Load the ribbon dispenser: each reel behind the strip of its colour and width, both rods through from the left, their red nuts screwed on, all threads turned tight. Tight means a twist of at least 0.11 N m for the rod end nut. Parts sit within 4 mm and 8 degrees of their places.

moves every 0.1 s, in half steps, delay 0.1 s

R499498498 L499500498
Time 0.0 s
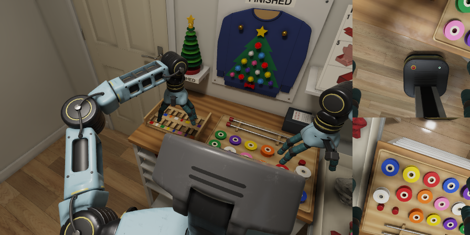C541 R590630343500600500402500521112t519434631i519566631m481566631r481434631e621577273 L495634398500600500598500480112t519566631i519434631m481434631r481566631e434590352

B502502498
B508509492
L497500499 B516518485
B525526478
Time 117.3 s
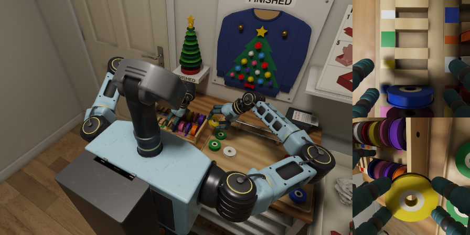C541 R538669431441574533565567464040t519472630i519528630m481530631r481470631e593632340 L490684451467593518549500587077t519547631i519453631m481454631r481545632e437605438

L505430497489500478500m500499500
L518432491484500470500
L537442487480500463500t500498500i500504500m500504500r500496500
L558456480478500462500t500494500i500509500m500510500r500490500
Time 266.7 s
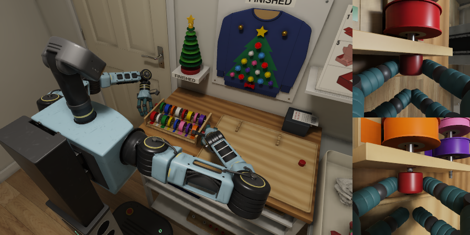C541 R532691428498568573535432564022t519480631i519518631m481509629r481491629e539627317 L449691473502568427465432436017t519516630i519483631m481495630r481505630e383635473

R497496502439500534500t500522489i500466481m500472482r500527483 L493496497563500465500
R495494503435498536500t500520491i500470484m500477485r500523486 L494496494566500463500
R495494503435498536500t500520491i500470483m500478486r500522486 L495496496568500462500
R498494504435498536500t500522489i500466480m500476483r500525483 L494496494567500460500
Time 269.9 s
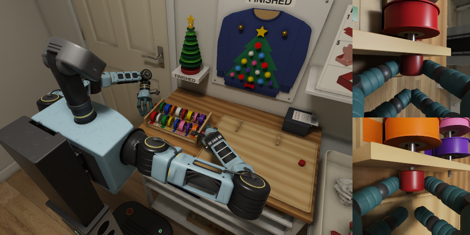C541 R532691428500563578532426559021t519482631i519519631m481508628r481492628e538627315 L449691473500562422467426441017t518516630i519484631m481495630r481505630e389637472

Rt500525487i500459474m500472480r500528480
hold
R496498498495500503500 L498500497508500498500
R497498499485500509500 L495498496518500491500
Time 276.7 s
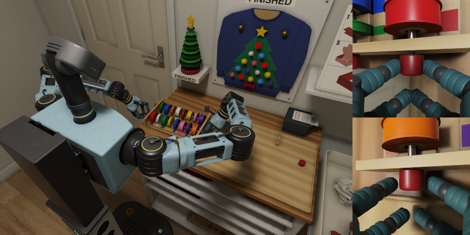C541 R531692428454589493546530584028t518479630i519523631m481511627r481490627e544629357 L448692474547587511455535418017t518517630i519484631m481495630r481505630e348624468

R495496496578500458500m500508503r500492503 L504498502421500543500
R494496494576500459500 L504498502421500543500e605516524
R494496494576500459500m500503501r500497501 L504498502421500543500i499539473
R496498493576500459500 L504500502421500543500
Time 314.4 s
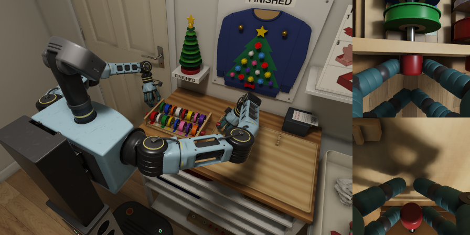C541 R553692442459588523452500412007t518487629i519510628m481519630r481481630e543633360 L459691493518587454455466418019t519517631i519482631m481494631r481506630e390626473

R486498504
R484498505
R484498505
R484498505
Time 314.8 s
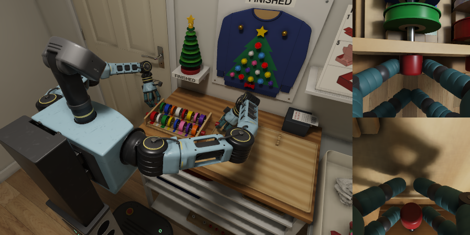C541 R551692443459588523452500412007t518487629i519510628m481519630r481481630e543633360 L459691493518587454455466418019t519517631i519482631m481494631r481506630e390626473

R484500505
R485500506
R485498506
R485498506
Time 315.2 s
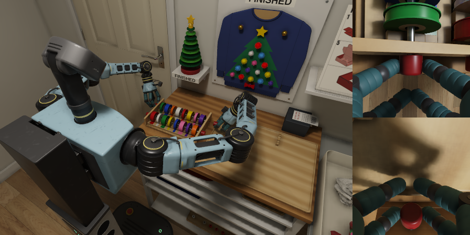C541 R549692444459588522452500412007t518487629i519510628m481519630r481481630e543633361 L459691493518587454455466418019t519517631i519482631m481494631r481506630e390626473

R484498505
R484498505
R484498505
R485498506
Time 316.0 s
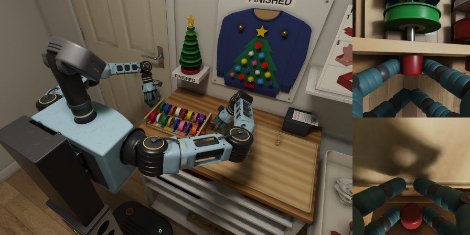C541 R545692447459588522452500412007t518487629i519510628m481519630r481481630e543633362 L459691493518587454455466418019t519517631i519482631m481494631r481506630e390626473

R489498502
R490498503
R490498503
R490498503
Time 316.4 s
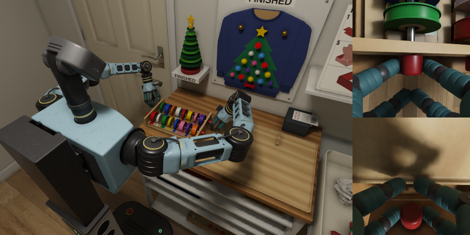C541 R543692447459588522452500412007t518487629i519510628m481519630r481481630e543633362 L459691493518587454455466418019t519517631i519482631m481494631r481506630e390626473

R492498502
R490498503
R499498498
hold
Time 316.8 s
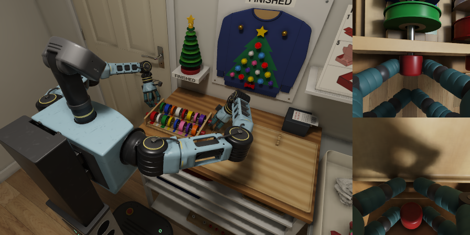C541 R542692448459588522452500412007t518487629i519510628m481519630r481481630e543633362 L459691493517587454455466418019t518517630i519482631m481494631r481506630e390626473

hold
hold
hold
hold
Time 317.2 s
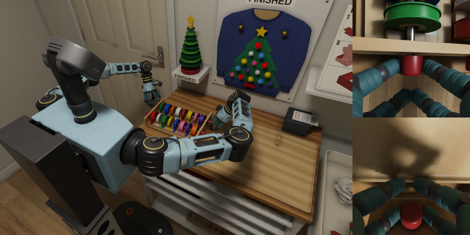C541 R543692448459588523452500412007t518487629i519510628m481519630r481481630e543633362 L459691493518587454455466418019t519517630i519482631m481494631r481506630e390626473

L496498498512500493500
L495500496525500487500
R495498499 L495498496544500476500
L494500494558500468500
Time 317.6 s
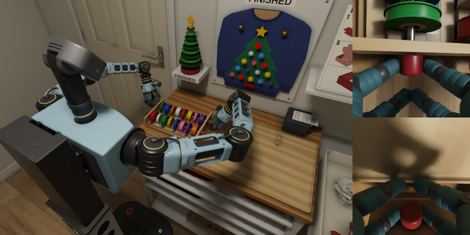C541 R543692448459588523452500412007t518487629i519510628m481519630r481481630e543633362 L459691493521590462453475415019t519517630i519482631m481494631r481506630e386624473

L494498494566500463500
L496500493568500462500
L496500493570500461500
L498500492570502461500
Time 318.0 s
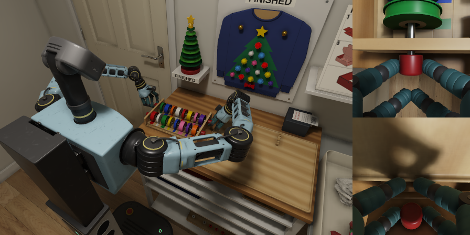C541 R542692448459588523452500412007t518487629i519510628m481519630r481481630e543633362 L459691494540592498453518414019t519517630i519482631m481494631r481506630e369618474

L496500489570502461500
L497502488567504460500
L500500488557504466500
L499498491546502472500
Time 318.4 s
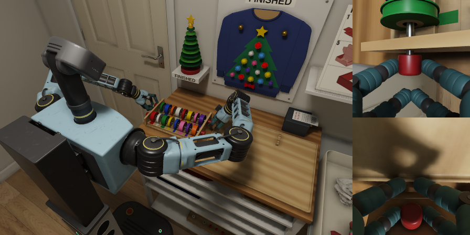C541 R542692448459588523452500412007t518487629i519510628m481519630r481481630e543633362 L459692493559575531461560430019t519516630i519481631m481494631r481506630e357618472

R501498497 L500498496529500483500
R504498495
hold
R503498493
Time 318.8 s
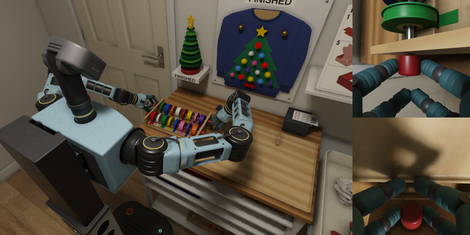C541 R543692448459588523452500412007t518487629i519510628m481519630r481481630e543633362 L459691493566563542467574441019t519516630i519480631m481494631r481506630e353626470

hold
R501498495
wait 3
R499498498t500497501i500503501m500495499r500505499 Lt500497499
Rt500484503i500517503m500509501r500491501
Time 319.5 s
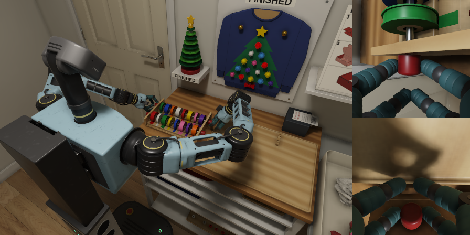C541 R543692447459588523452500412007t518487629i519510628m481519630r481481630e543633362 L459691493566562542468574441019t519516630i519480632m481494631r481506630e353626470

Rt500470502i500532503m500524501r500476501
R496498498t500491501i500511501m500504500r500495500
R496496498t500492499i500513500m500510500r500490500
Rt500497499i500507499m500506499r500494499
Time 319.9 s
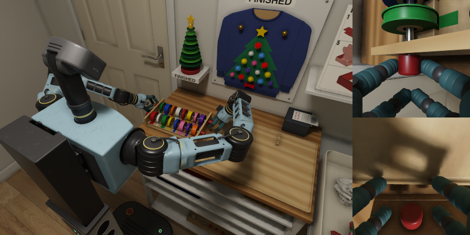C541 R543692447459588523452500412047t518467632i519530631m481531632r481469632e543633362 L459691493566562542468574441020t519516630i519480632m481494631r481506630e352626470

L497500499
Ri500504500r500496500
hold
R499494498t500506500i500494500m500494500r500506500
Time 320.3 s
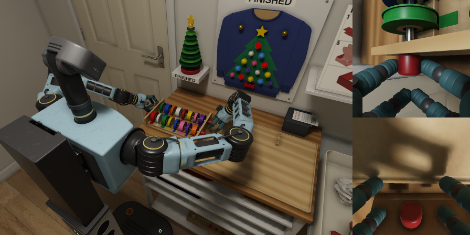C541 R543692447459588522452500412058t518463631i519537631m481538631r481462631e543633362 L459691493566562542468574441020t519516630i519480632m481494631r481506630e353626470

R506478494t500502500i500498500m500498500r500502500 L497500499491500505500
R513460490502496499500t500505499i500492499m500492499r500508499 L496500500483500510500
R513454490504478495500t500505500i500495500m500495500r500505500 L497500502469500518500
R509458492509454488500i500495500m500495500r500505500 L498498504461498524500
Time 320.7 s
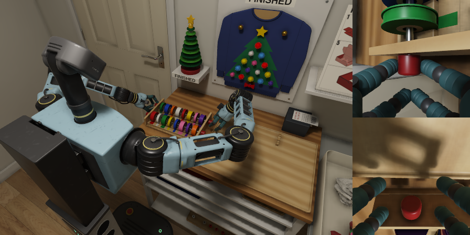C541 R544688447459588522454501411049t518467630i519533631m481533631r481467631e543632361 L459691493564566538465570437020t519516630i519480632m481494631r481506630e353625471

R505462497515422479500t500504500i500496500m500495500r500505500 L498496504454498528500i500512496e547448509
R500466500520398474500t500504500i500496500m500495500r500504500 L498496504450498530500
R497468502523384472500i500496500r500504500 L499496503449500528500
R494472501524378470500i500498500r500502500 L501496502448500526500i500511496
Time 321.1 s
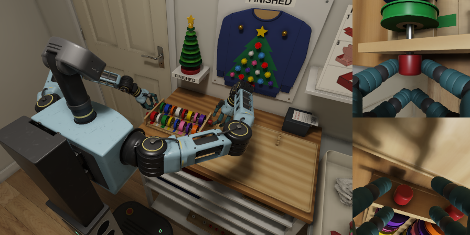C541 R546681446462592510507514401037t518473631i519527631m481527631r481473631e542629367 L459691493550585516456541420019t519517630i519481631m481494631r481506630e361615472

R496476500525376469500t500503499i500495499m500495499r500505499 L503498501448500526500
R494480501525376469500t500500501i500500501m500499500r500501500 L502498499448500526500
R495486499525376469500 L503498498448500526500
R493490497530378468500t500499501i500501501m500502501r500498501 L502498496448500526500
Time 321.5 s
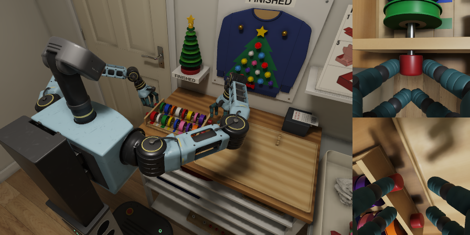C541 R545678446474597502566520428034t518474631i519525631m481524631r481476631e541627370 L459691494538592492453512413019t519517630i519482631m481494631r481506630e368616473

R492498495534378471500 L502498499448500526500
R494504494537378473500r500499500e514498457 L502500499451500527500
R492512495540380474500 L503500498458500523500
R492518495540380474500 L501498497468500517500t500495499i500509498
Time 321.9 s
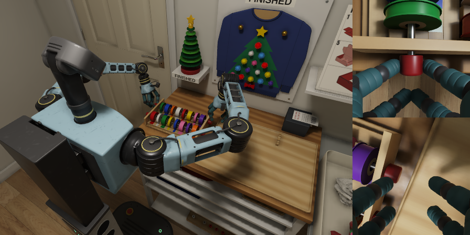C541 R545678446488599509599512494036t518474631i519526631m481526631r481474631e542626366 L459691493523591465453478414019t519518630i519482631m481494631r481506630e380621474

R491522493540380474500 L501498497480500510500
R491522493540380474500
R493520492538388475500
R495520496533402478500
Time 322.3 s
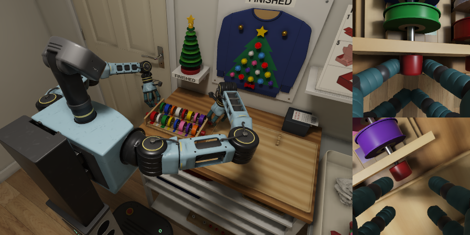C541 R544682446492596525579491560036t518474631i519526631m481526631r481474631e544628356 L459691493518587454455466418019t519517631i519482631m481494631r481506630e389625473

R496524500526428485500
R493528504515454491500
R493534509
R493534511503492498500
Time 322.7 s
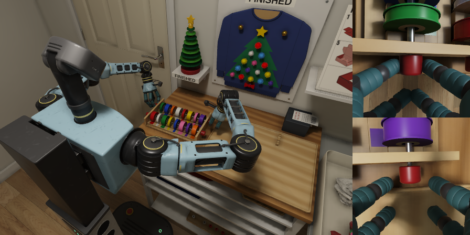C541 R543686446488593534548475584036t518474631i519526631m481526631r481474631e545631350 L459691493518587454455466418019t519517631i519482631m481494631r481506630e390625473

R495526508502498499500
R495512503
hold
hold
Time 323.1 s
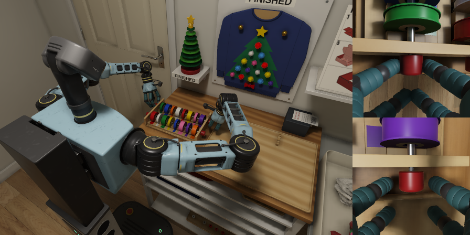C541 R543691447488593535546474585036t518474631i519526631m481526631r481474631e545633352 L459691493518587454455466418019t519517631i519482631m481494631r481506630e390625473

hold
R497500499509500495500t500504499i500495499m500495499r500504499 Lt500489496i500519492m500517491r500483491
R498502501521500488500t500511497i500483495m500484495r500516496 Lt500480490i500532482m500529480r500471480
R499502498534500479500t500505499i500493498m500493498r500506499 Lt500474486i500539474m500535472r500465472
R497502495547500474500t500511497i500483495m500483495r500516495 L496498498
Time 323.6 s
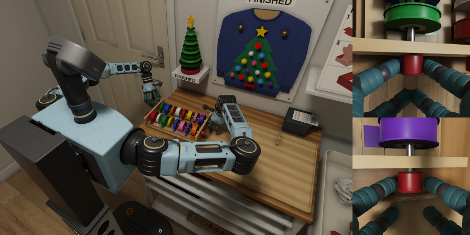C541 R543691448491591541545467583022t518480630i519518630m481518629r481482629e545633350 L459691493518587454455466418017t519516630i519483631m481495630r481505630e390625473

R496500493554500470500t500497501i500505501m500506502r500494502 Li500539474m500535472r500465472
R494502494555500472500i500504501m500501502r500500502
R494500494548500476500m500502503r500498503
R492500495538498482500
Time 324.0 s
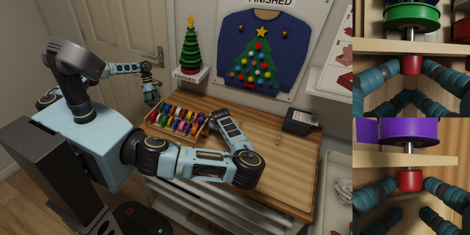C541 R543691448507572569536434566027t518477631i519521630m481516630r481484630e544634335 L459691493518587454455466418017t519516630i519483631m481495630r481505630e390625473

R493498497523498488500m500500501r500501501
R496498498509498495500t500511497i500484495m500487494r500514494 L497498499502500499500
R497498499493500504500t500504500i500496500m500498500r500502500 L497498499511500496500
R498498501480500510500t500501501i500503501 L496498498523500488500
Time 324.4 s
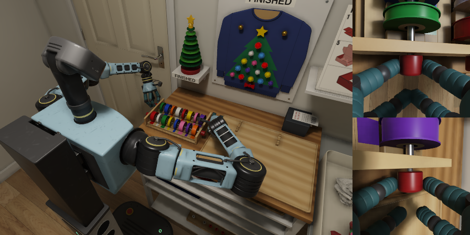C541 R543691448510565575533427560021t518480630i519518630m481510629r481490629e544635333 L459691493518587455455466417017t519516630i519483631m481495630r481505630e390625473

R501496502465500519500t500509497i500487495m500490496r500510496e508486549 L495498496541500478500
R499496503451500527500t500520491i500471485m500474485r500526485 L494498494553500471500
R498494504442500532500t500526486i500461476m500467476r500534475 L494498494561500466500e401456498
R498494504439500534500t500524487i500463477m500472479r500529478 L494500494565500464500
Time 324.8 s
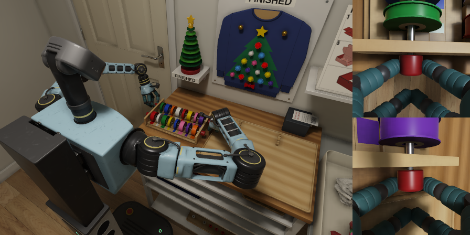C541 R543691448502580560541445573019t518482630i519517630m481505628r481495628e545633338 L459691493529593477452493412017t519516630i519483631m481495630r481505630e378621474

R500494504437498535500t500525488i500462477m500471479r500530479 L494500494566500463500
R500494504437498535500 L493500492566502463500
R500494504436500533500r500529478 L495502491564502462500e436508490
R500494504438500532500 L495502491562502463500e441540491
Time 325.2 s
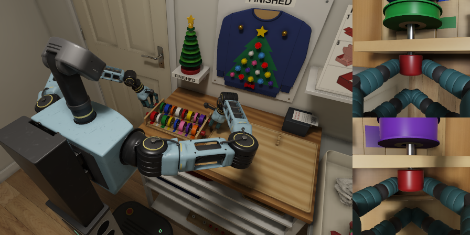C541 R543691448483595527547484587018t519482630i519517630m481505627r481495628e544632355 L459691494548587513455536418017t519516630i519483631m481495630r481505630e365614473

R500494504446500527500 L497500490553502468500
R499494503459500522500t500520491i500470484m500477485r500523484 L498500492543502474500
R498494501t500507498i500489496m500492496r500508496 L499498494527502484500
R497494499493502504500t500499500i500501500m500501500r500499500 L500498496510500494500
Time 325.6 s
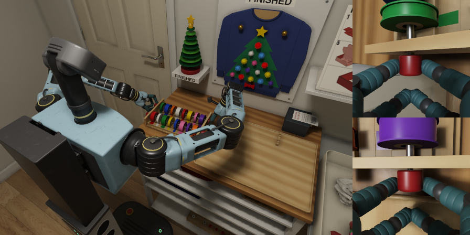C541 R543691448467595498547518587019t518482630i519517630m481505628r481495628e538632374 L459691493562570535463565434017t519515629i519483631m481495630r481505630e355621471

R498496497510502494500t500497500i500503500m500503500r500497500 L501498497491500505500
R497496495526500485500t500496500i500503500m500503500r500497500 L500498500476500514500
R498500492543500474500 L499498503457500526500e540456509
R498500492558500468500t500499500 L499498505441498533500
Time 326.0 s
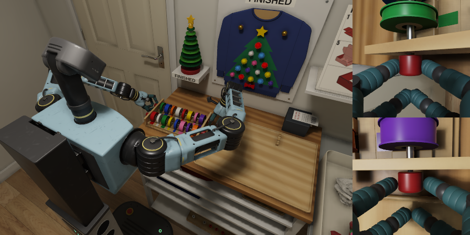C541 R543691448474596508548506588027t518478630i519521630m481509628r481492628e541632369 L459691493558577529460557428017t519515629i519483631m481495630r481505630e357618471

R498500492569500463500t500501500m500510502r500490502 L501496506428498539500
R496502493574500460500m500511502r500488502 L504498502420500541500
R494500494578500458500t500500501i500501500m500511502r500489502 L505498501416502543500
R492500495579500460500t500502501i500498501m500500502r500500502 L505498501415502544500
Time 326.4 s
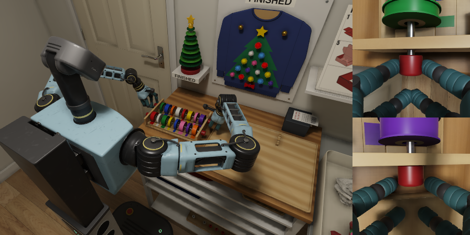C541 R543691448496589546544460580027t518478630i519521630m481518630r481482630e545632347 L458691493536593492453511413017t519516629i519483631m481495630r481505630e369617474

R490498494570498465500t500504500i500497500m500498501r500503501 L504498500425500538500
R490498494556496473500t500505500i500496501 L505498497440500529500
R490498494530496487500t501500500i500495500m500496500r500503500 L502498496470498513500
R493498497501498502500t500503499i500495498m500495498r500505498 L500498496500500500500
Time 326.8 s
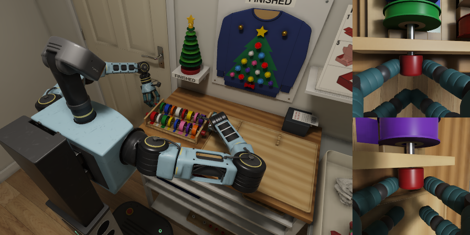C541 R543691448509569572534430563023t518481631i519520631m481516631r481484631e544633335 L459691493520589459453472416017t519516629i519483631m481495630r481505630e384623474

R497496499474500515500t500514494i500479490m500480491r500520490 L495500496530498484500
R499496503454500525500t500525488i500466481m500469481r500532480 L493500497550500475500
R498494504444500531500t500528485i500462476m500468478r500532477 L492498495562500468500
R498494504439498534500t500527486m500473481r500527481e504486596 L492498495565500464500e408462494
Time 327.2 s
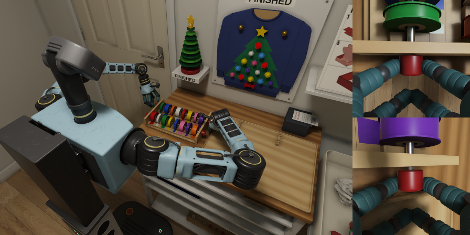C541 R543691448502579561540443572019t519482630i519517630m481506627r481495626e544633338 L459691493528593475452491413017t519516629i519483631m481495630r481505630e379621474

R498494504437498535500t500526487i500462476 L494500494566500463500
R499494505436500533500 L494500494566500463500
R500494504436500533500 L494500494566502463500
R500496504438500532500 L496502493564502462500
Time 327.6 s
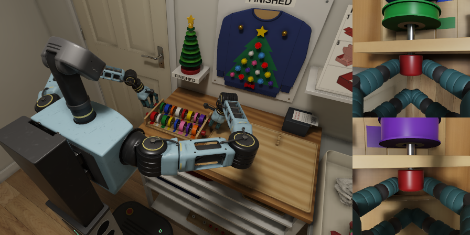C541 R543691448484595529547482586018t518483630i519517630m481505627r481496626e545631354 L459691493547588511455535418017t519516629i519483631m481495630r481505630e365615473

R499496503446500530500 L497500490555502467500
R499496503456500524500 L498500492544502472500
R498496501471500515500 L499498494528502481500t500476488i500539473
L500498496517500490500
